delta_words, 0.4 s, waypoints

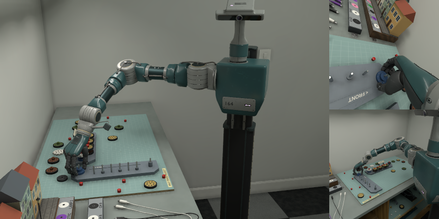R -346 664 1230, 0 100 0, -50 0 -87, 38, tips 16 21 125, 24 74 125, 6 74 126, -10 42 60, -22 40 55. Base. Camera 702, 0 32 95, 100 1 0

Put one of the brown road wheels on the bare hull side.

R left 5 up 51 away 1 tipaway 0 open 19t499490500i500509500m500509500r500499504l501499503 B500500500
